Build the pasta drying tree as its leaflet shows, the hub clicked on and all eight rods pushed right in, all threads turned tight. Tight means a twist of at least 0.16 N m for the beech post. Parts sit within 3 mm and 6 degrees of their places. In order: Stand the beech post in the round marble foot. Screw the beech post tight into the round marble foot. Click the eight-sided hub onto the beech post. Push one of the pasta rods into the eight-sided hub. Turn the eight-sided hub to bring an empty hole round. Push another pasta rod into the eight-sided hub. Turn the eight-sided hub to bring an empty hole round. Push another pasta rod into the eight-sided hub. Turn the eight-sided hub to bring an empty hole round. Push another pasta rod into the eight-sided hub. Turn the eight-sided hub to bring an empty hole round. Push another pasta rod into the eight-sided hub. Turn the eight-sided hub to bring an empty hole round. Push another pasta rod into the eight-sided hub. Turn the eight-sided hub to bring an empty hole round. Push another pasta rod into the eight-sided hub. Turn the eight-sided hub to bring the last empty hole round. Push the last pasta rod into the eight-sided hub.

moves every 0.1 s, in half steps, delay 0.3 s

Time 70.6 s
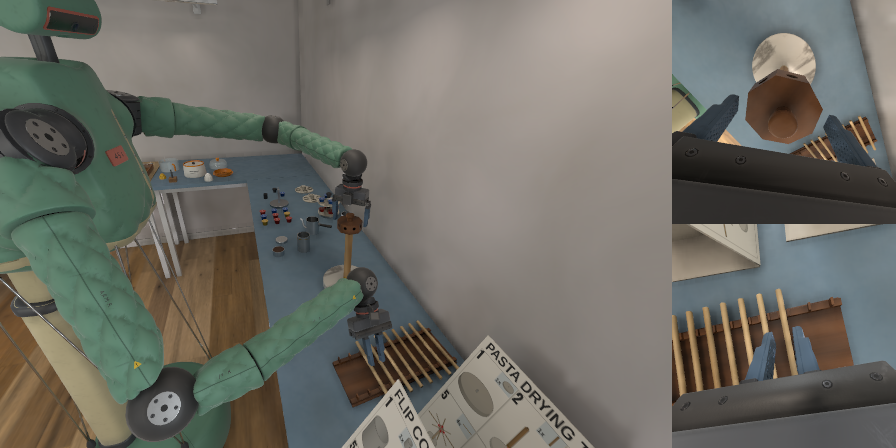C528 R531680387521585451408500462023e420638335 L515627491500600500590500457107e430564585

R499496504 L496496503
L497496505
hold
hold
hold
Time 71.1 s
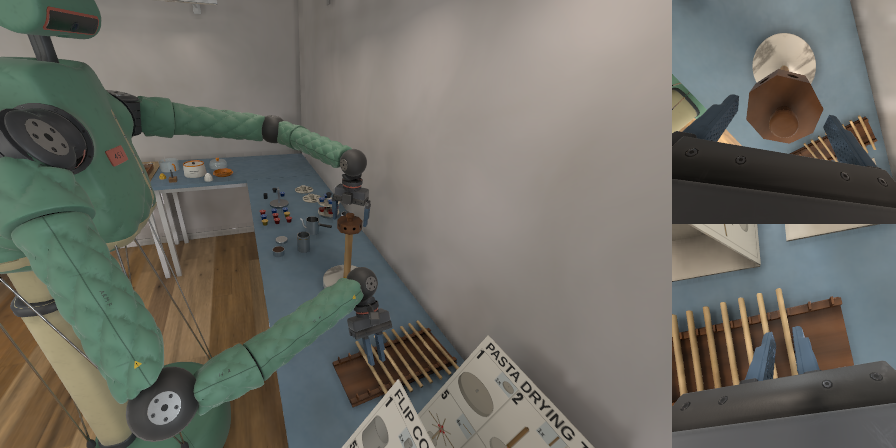C528 R531680388521585451408500461023e420638335 L515627491500600500590500457107e430564586

R499514496
R501532492
R501542492
R501542494
R499536496500500500500
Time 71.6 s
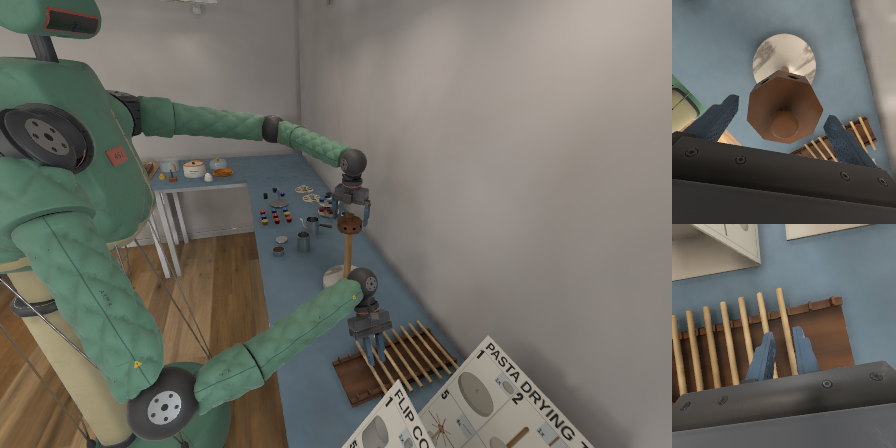C528 R531682387521585451408500462023e420639335 L515627491500600500590500457107e430564586

R498530498
R498516500
hold
hold
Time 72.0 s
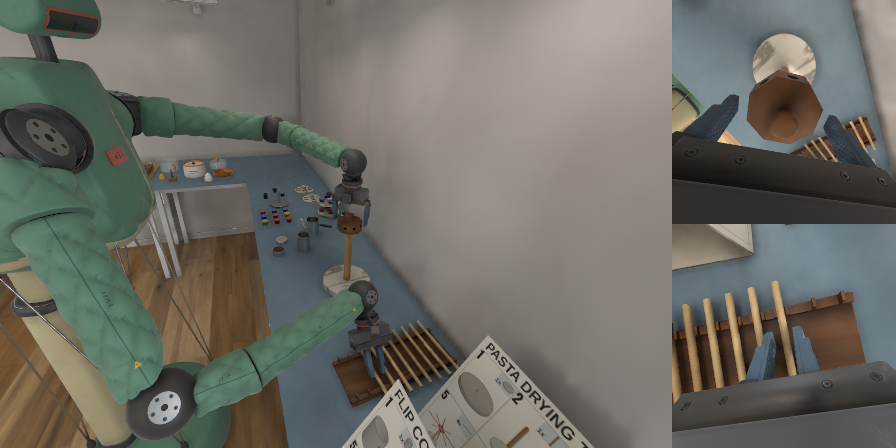C528 R532691386520585451408500462023e418640336 L515627491500600500590500457107e430564586

R496494503500500500477
hold
hold
hold
